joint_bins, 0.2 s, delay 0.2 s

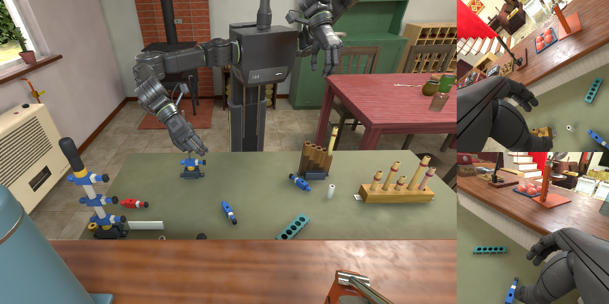R joints 85 80 -83 83 119 -52 6, 543 -420 260, 0 55 -84, 100 -2 -1, 38, tips 13 14 105, 20 64 105, 6 64 105, -8 34 55, -18 33 50. L joints 138 8 -114 86 104 -69 73, 527 -45 429, 0 0 -100, -100 0 0, 45, tips 13 -11 104, 20 -68 105, 5 -68 105, -8 -34 56, -18 -33 50. Torso joints 741. Base. Camera 1115 -524 643, -78 25 -58, 32 95 -3

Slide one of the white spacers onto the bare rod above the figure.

129 103 127 113 129 127 128 120 128 128 128 128 128 128 128 128 128 128 128 128 128 128 128 128 128 128 128 128 128 128 142 128 128 128 128 128 128 128 128 128 128 128 128 128 128 128 128 128 128 128
